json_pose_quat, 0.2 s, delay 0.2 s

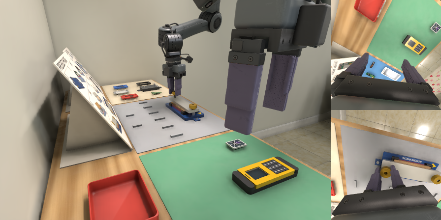R 264 -254 64, -1 0 -100, -20 98 0, 28. L 549 327 216, 5 -3 -100, -98 -18 -4, 94. Base. Camera 776 464 311, -50 -79 -35, -83 55 -5
{"right": {"position": [0.264, -0.254, 0.064], "rotation": [0.003, 0.102, -0.995, -0.002], "gripper": 0.028}, "left": {"position": [0.549, 0.327, 0.216], "rotation": [0.002, -0.766, 0.642, -0.029], "gripper": 0.094}, "base": [0.000, 0.000, 0.000]}

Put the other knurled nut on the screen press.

{"right": {"position": [0.264, -0.254, 0.061], "gripper": 0.000}}
